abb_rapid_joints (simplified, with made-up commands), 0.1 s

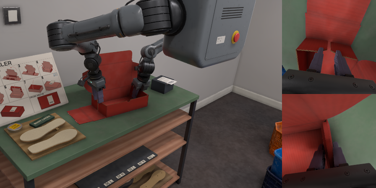R joints 68 28 -110 94 -52 -38 -26, 462 -129 28, 31 -2 -95, -8 -100 0, 24. L joints 69 32 -98 87 -61 -10 47, 471 131 74, -1 -18 -98, 100 -8 1, 31. Torso joints 460. Base. Camera -555 872 707, 63 -65 -42, -68 -73 9
T_ROB_R: MoveAbsJ [67.6,27.9,-109.9,93.7,-51.8,-38.3,-25.9], v10, fine, tool0;
T_ROB_R: g_MoveTo 24.1;
T_ROB_L: MoveAbsJ [68.8,32.3,-97.9,87.3,-61.4,-10.0,46.9], v10, fine, tool0;
T_ROB_L: g_MoveTo 31.1;
Set_torso [460.3];
Set_base [0.0,0.0,0.0];

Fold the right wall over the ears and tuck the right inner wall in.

T_ROB_R: MoveAbsJ [67.6,27.7,-110.4,93.8,-53.9,-39.0,-25.2], v60, fine, tool0;
T_ROB_R: g_MoveTo 14.1;
T_ROB_L: MoveAbsJ [68.0,31.8,-98.3,86.7,-60.9,-10.3,46.9], v60, fine, tool0;
T_ROB_L: g_MoveTo 32.7;
Set_torso [459.3];
Set_base [0.0,-0.2,0.0];
